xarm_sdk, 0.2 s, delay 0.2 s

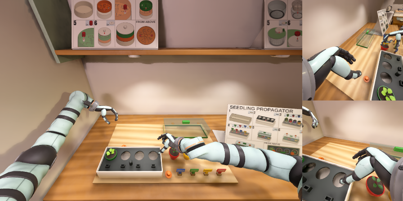R 459 -41 129, 2 68 -74, 100 -3 -1, 48, tips 13 -2 105, 13 81 106, 5 37 62. L 566 225 200, -48 -45 -76, -76 64 11, 32, tips 12 -17 104, 18 -61 105, 4 -62 105. Base. Camera 123 0 595, 86 0 -51, 0 -100 0
right.set_servo_cartesian([458.8, -41.4, 128.9, -179.4, -42.6, 87.6])
right.set_gripper_position(508)
right.move_thumb(12.6, -1.9, 104.7)
right.move_index(13.0, 80.8, 105.6)
right.move_middle(5.1, 36.9, 62.1)
left.set_servo_cartesian([566.0, 225.5, 199.7, 172.1, -40.2, -124.8])
left.set_gripper_position(340)
left.move_thumb(12.4, -16.7, 103.9)
left.move_index(17.7, -61.4, 105.3)
left.move_middle(3.6, -61.6, 104.9)
base.move(0.0, 0.0, 0.0)

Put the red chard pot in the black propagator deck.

right.set_servo_cartesian([467.6, -130.0, 129.0, -179.5, -44.0, 95.4])
right.set_gripper_position(513)
right.move_thumb(12.5, -2.4, 104.4)
right.move_middle(5.1, 36.9, 62.2)
left.set_servo_cartesian([566.2, 225.5, 200.0, 172.1, -40.2, -124.9])
left.set_gripper_position(341)
left.move_thumb(12.3, -16.5, 104.0)
left.move_index(17.7, -60.9, 105.2)
left.move_middle(3.6, -62.1, 105.0)
